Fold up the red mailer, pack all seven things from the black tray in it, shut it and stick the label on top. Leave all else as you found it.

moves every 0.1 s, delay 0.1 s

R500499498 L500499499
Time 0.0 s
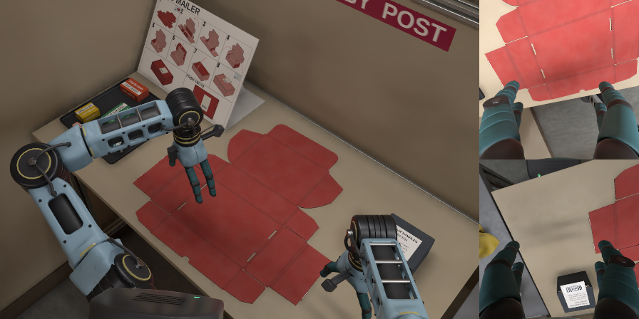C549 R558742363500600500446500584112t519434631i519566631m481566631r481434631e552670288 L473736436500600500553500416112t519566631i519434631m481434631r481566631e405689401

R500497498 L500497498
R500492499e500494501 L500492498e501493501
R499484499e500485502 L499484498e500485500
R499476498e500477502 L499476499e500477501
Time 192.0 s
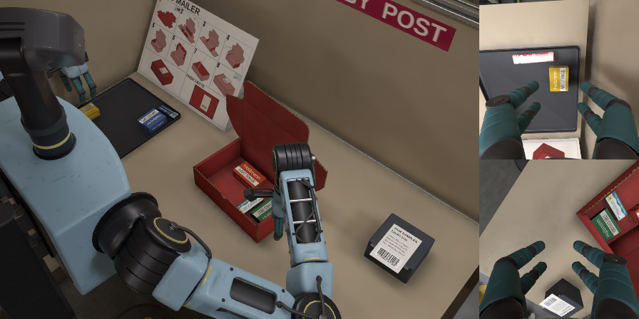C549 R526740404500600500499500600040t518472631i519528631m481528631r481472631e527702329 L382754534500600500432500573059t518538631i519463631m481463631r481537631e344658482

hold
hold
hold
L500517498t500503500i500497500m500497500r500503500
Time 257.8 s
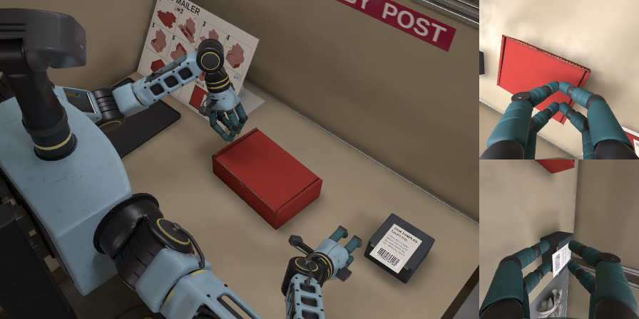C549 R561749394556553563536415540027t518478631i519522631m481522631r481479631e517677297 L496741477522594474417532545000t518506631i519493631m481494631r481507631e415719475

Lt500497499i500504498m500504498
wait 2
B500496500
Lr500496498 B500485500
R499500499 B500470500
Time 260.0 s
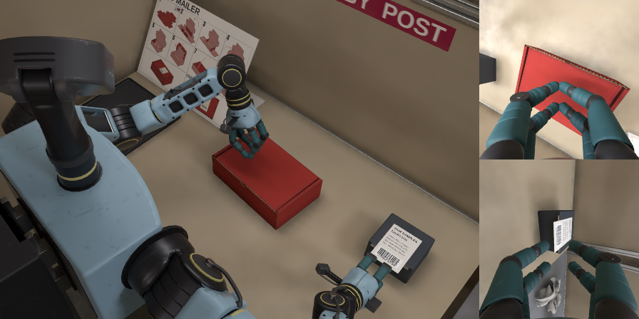C549 R575753380561544566529410533027t518478631i519522631m481522631r481478631e532682284 L509741462522594474416532545000t518506631i519493630m481494630r481507631e428720460

R511523518515499487500
R514514522510500491500t500502500i500499500m500499500r500501500
R517507522t500505498i500493498m500494498r500506498
R516502520t500501500i500499500m500499500r500501500
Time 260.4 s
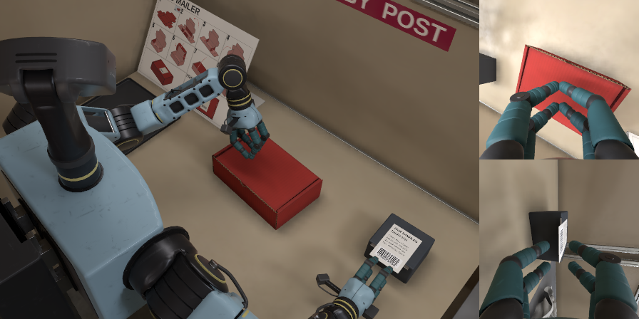C549 R580761386566520573513402515027t518479631i519522631m481522631r481478631e533697292 L509741462522594474416532545000t518506631i519493630m481494630r481507631e428720460

R511500513i500499500m500499500
Rt500503501i500497501m500497501r500503501
Rt500505500
Rt500506500i500495500m500496500r500505500
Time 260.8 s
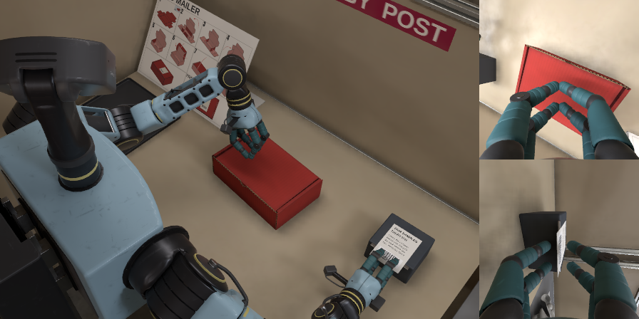C549 R584762391567517573512402513023t518480631i519519631m481520631r481480631e534701296 L509741462522594474416532545000t518506631i519493630m481494630r481507631e428720460

Rt500506500i500495500m500495500r500505500
Rt500505500i500495500m500495500r500505500 Lr500497499
Rt500506500i500495500m500495500r500505500
Rt500506500i500495500m500495500r500505500
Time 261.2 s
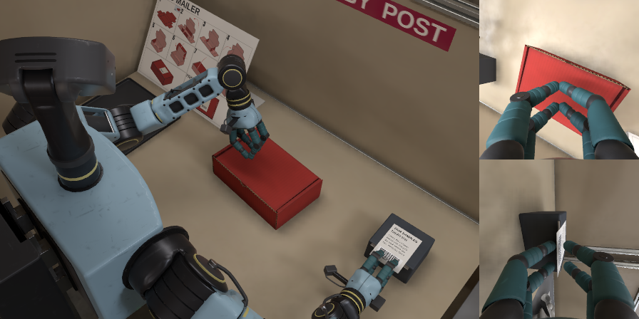C549 R585762391567518572512402513009t518488631i519513631m481514631r481486631e534701296 L509741462522594474416532545000t518506631i519493630m481494630r481507631e428720460

Rt500506500i500495500m500495500r500505500 Lr500497498
Ri500495500m500495500r500505500
Ri500497500m500495500r500505500
Rt500503498i500496498m500497498r500503498
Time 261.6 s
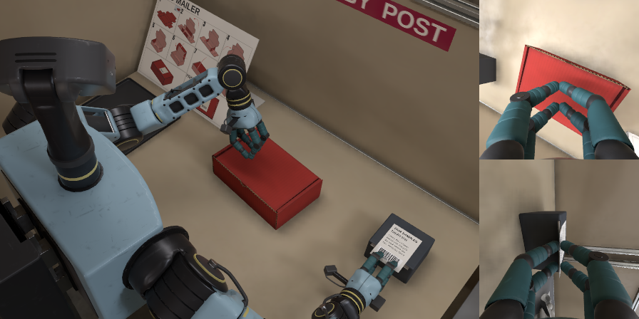C549 R585762391567518572512402513000t518494632i519509632m481509631r481492631e534701296 L509741462522594474416532545000t518506631i519493630m481494630r481507630e428720460

Rt500508496i500489495m500490495r500509495
Rt500513493i500482490m500484491r500516491
Rt500513493i500481489m500482490r500517491
Rm500483491r500515492
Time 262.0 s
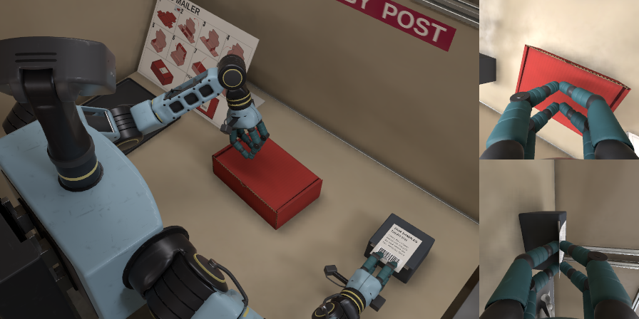C549 R585762391567518572512402513000t518495631i519507631m481507631r481495630e534701296 L509741462522594474416532545000t518506631i519493630m481494630r481507630e428720460

Ri500482490
R497498498 L499499501500501499500
R496497496 L500499503500502499500e500496505
R493494493 L501500506500503498500e499493508
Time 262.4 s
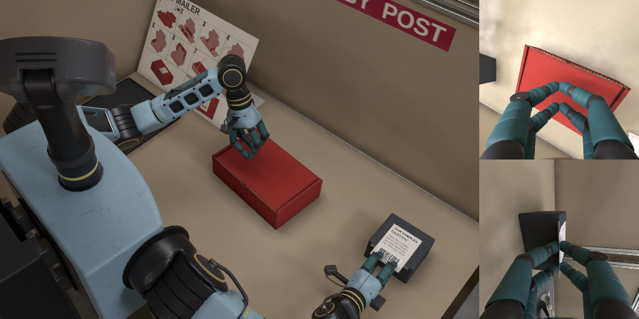C549 R585762391567517572512402513000t518496631i519507631m481507630r481495630e534701296 L509741462522594474417532545000t518506631i519493630m481494630r481507630e428720460

R489490489499500501500 L501500507500504498500e499492509
R489484489498499502500 L501499507501504498500e499492508
R489480489497499503500 L501500508501504498500
R491471490494500505500 L502500508500504498500
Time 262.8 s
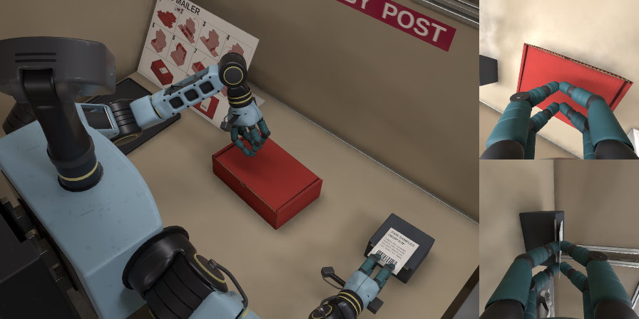C549 R582759388566519572513402514000t518496630i519507631m481507630r481495630e534697293 L510742464523594473419534549000t518506631i519493630m481494630r481507630e428717462

R493460492491500508500 L502500508500504497500
R495455495486500512500 L501499507500504497500
R497457498483500515500 L500499506
R498462500481500517500 L500499506500503498500
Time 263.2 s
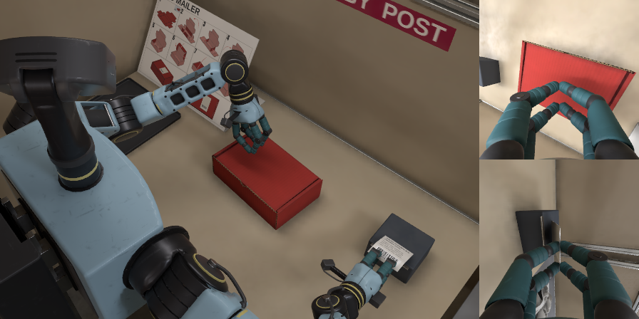C549 R580747385564533569522406524000t518496630i519507631m481507630r481495630e533685285 L511742467524593472423536553000t518506631i519493630m481494630r481507630e428716464

R499464502480500519500 L501500505
R499465502479499520500 L501500505501503498500
R492467507479498520500 L501500506501503498500
R475477524486499514500 L501500507501504498500
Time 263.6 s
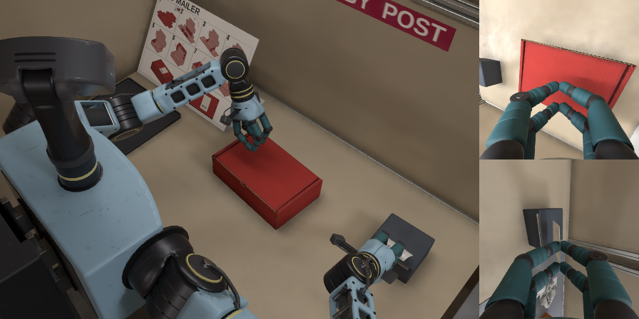C549 R580735384555561557542421545000t518496630i519507631m481506630r481495630e532676283 L512742469525593471425537555000t518506631i519493630m481494630r481507630e428715464

R459488543493500507500 L502500507500504498500
R450496556498502502500e527530551 L502500507500504498500
R448498560499503500500 L501500508500504498500
R447497560500504500500 L501499508501504498500
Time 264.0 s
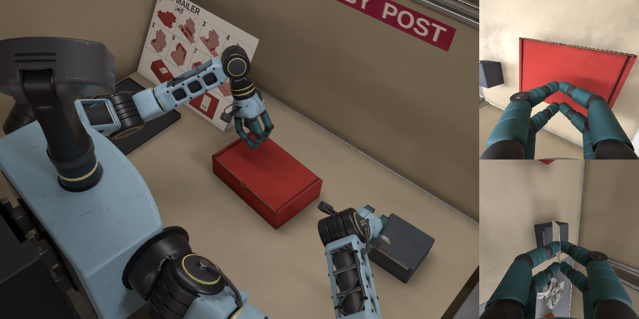C549 R569730396546574549551433554000t518496630i519507631m481506630r481495630e539682294 L513742471525592470429539559000t518506631i519493630m481494630r481507630e429714465

R447497559500504500500 L501499507501504498500
R447497558500504500500e507526579 L501500507500504498500
R447498558500503500500e499521581 L501500507500503498500
R447499558501503500500e491517581 L502499507500503498500
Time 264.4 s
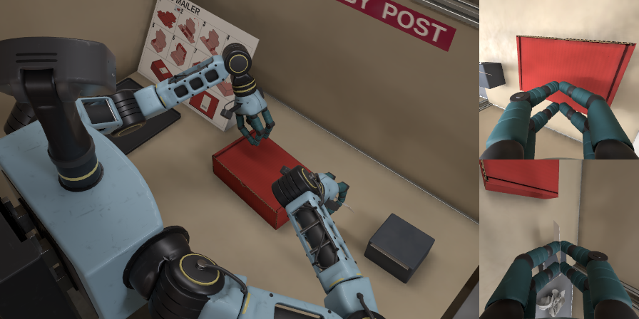C549 R551730418548575546554434552000t518496630i519507631m481506630r481495630e545693319 L514742474526592470433540563000t518506631i519493630m481494630r481507630e430713466

R447499559501503499500e483514580 L502499507501504497500
R447500558502503498500e476511576 L502499507501504497500
R448503556505502494500e470509569 L502500507501504498500
R452514551514501485500e466513555 L501500506500504498500
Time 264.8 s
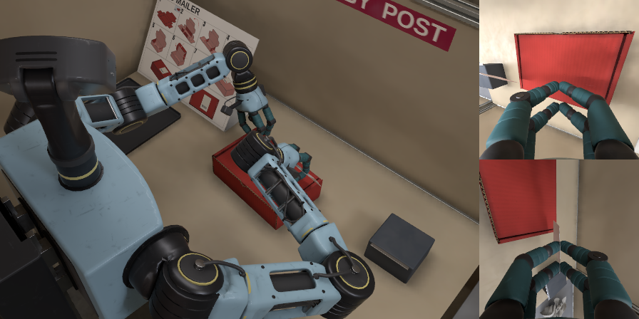C549 R533730439551574544555433549000t518496630i519507631m481506630r481495630e541698348 L515742477527591469437541566000t518506631i519493630m481494630r481507630e431711466

R458522544520500478500e465517542 L501500505500504498500
R472518527518499481500 L501499503
hold
R497502501
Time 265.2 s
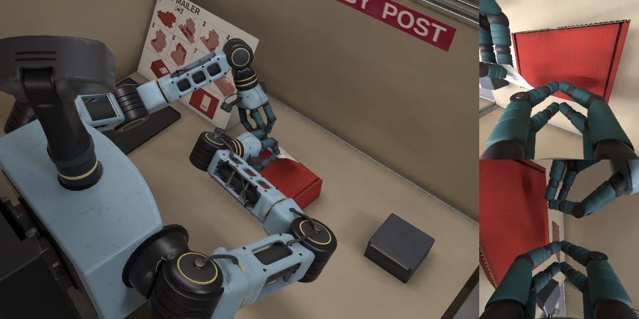C549 R518735456565554554540416535000t518496630i519507631m481506630r481495630e529703366 L516742479528590467441543569000t518506631i519493630m481494630r481507630e432710467

hold
Ri500481489m500483491r500514493
hold
hold
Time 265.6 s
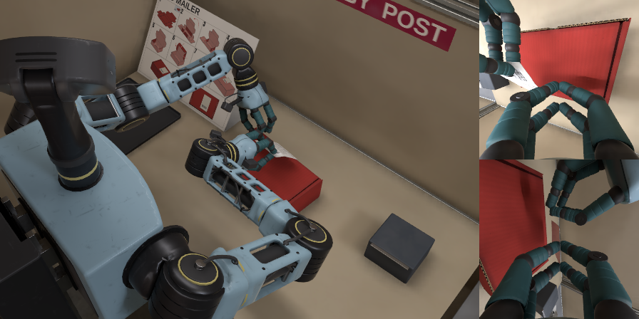C549 R518735457566550556538413533000t518496630i519507631m481506630r481495630e528704366 L516742479528590467441543569000t518506631i519493630m481494630r481507630e432710467

R500500498 L499499498
R500500497 L499499497
hold
hold
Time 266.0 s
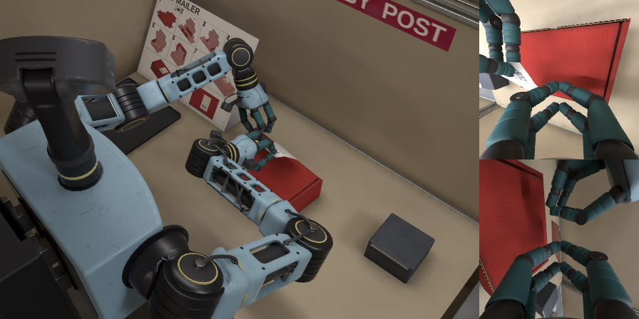C549 R518736457566550556538413533000t518496630i519507631m481506630r481495630e529704366 L516742479528590467441543569000t518506631i519493630m481494630r481507630e432710467

hold
R500513499501500499500t501511495i500482490m500484492r500512494 L506502491
R500526499t501509496i500484492m500486493r500510495 L513504483
R500530498i500486493m500488494r500508496 L518507477
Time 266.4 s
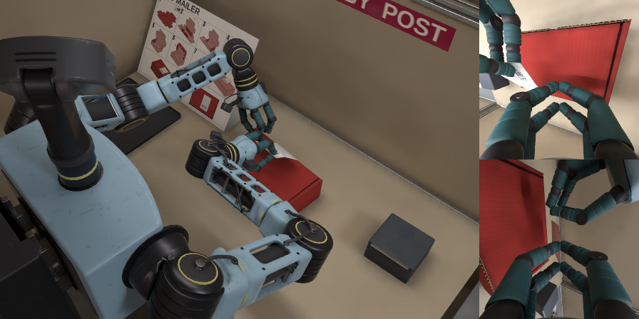C549 R518737456566550556538413533000t518496630i519507631m481506630r481495630e529704365 L516742479528590467441543569000t518506631i519493630m481494630r481507630e432710467

R499525497499500501500t500508497i500487494m500489495r500507497 L520507476
R496521495498500503500t500507497i500488494m500490495r500507497 L520509476
R494520494497500504500m500491495r500506497e497504498 L519509476
R493521493495500506500i500488494m500491496 L516513479
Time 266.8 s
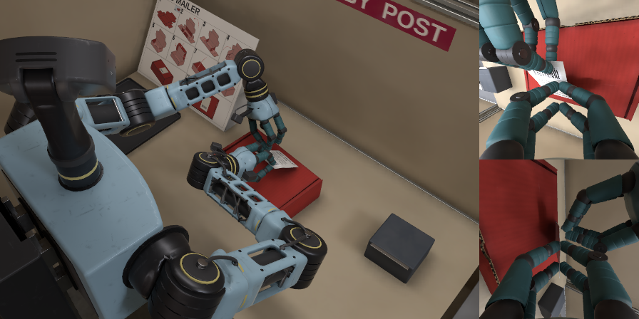C549 R518747456566550556538414533000t518496631i519507631m481506630r481494630e526708364 L523745471527590467441543569000t518506631i519493630m481494630r481507630e437711463

R493520493494500507500m500492496r500506498 L512514483
R495514495i500489494 L507512490
Rt500506497r500506498
hold
